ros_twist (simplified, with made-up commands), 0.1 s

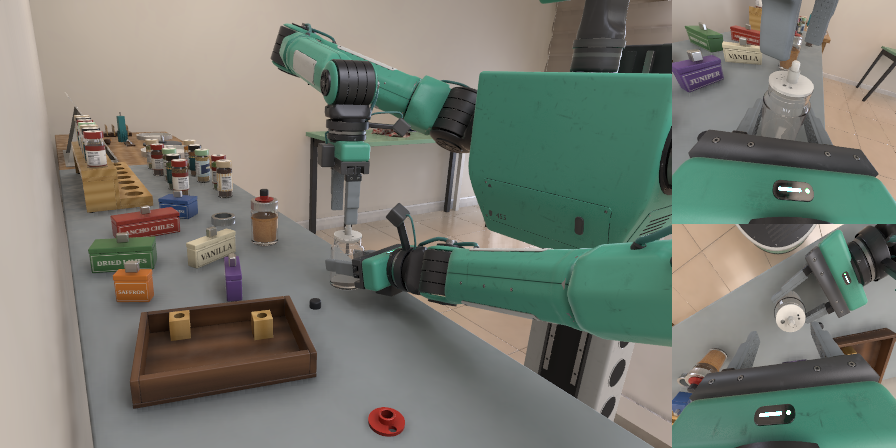R 418 -192 136, 1 1 -100, 33 94 1, 76. L 416 -180 46, 14 -97 -22, -99 -15 1, 58. Base. Camera 857 414 355, -55 -78 -31, -82 56 3

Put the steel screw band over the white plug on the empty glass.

right_twist: {linear: {x: 0.030, y: -0.221, z: 0.037}, angular: {x: -0.03, y: -0.02, z: -0.26}}
right_gripper: {position: 0.077}
left_twist: {linear: {x: 0.000, y: -0.003, z: -0.001}, angular: {x: 0.00, y: 0.00, z: 0.00}}
left_gripper: {position: 0.052}
cmd_vel: {linear: {x: 0.000, y: 0.000}, angular: {z: 0.00}}
